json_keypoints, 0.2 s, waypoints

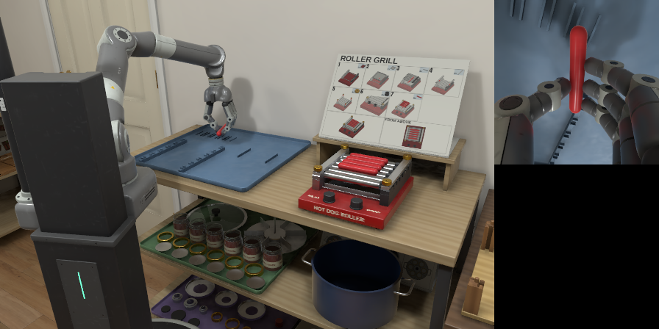R 679 -158 81, 0 -4 -100, -6 -100 4, 14, tips 0 -19 175, 30 18 178, 0 18 178, -30 18 178. Base. Camera -938 -619 620, 90 20 -39, 20 -98 -5
{"arm": {"points": [678.3, -152.6, 200.5, 679.7, -140.8, 79.9, 677.7, -174.7, 81.3], "thumb": [0.0, -19.4, 175.3], "index": [30.3, 17.6, 178.0], "middle": [0.0, 17.9, 177.7], "ring": [-30.3, 18.3, 177.9]}, "base": [0.0, 0.0, 0.000]}

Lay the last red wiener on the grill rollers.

{"arm": {"points": [638.7, -198.6, 209.3, 638.1, -195.3, 88.9, 639.3, -216.3, 90.1], "thumb": [0.0, -12.8, 172.7], "index": [30.3, 14.9, 177.0], "middle": [0.0, 15.4, 177.1], "ring": [-30.3, 14.7, 176.1]}}
